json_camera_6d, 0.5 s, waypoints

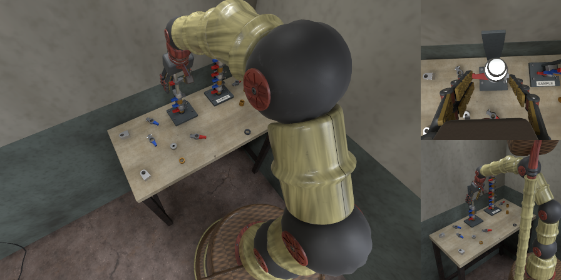R -137 -229 808, -21 20 96, 85 -44 28, 74. Base. Camera 1502, 0 -52 -85
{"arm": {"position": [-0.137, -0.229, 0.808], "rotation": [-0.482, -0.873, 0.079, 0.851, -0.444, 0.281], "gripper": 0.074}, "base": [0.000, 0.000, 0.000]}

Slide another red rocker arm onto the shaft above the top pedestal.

{"arm": {"position": [-0.137, -0.202, 0.853], "rotation": [-0.477, -0.875, 0.086, 0.854, -0.439, 0.278], "gripper": 0.087}, "base": [0.000, 0.000, 0.000]}
